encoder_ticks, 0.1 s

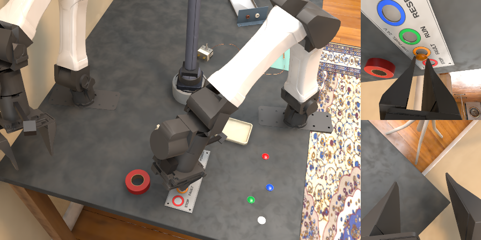R joints -16 -24 132 50 79 117, 341 -305 119, 41 8 -91, 71 -65 26, 75. L joints 48 14 112 30 90 1, 315 18 27, 28 -31 -91, 73 68 0, 17. Camera 717 66 796, -61 -8 -79, -13 99 0
1871,1777,3546,2616,2950,3374,75,2593,2208,3317,2386,3075,2058,17

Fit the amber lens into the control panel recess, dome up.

1871,1777,3546,2616,2950,3374,75,2593,2212,3317,2383,3074,2058,15
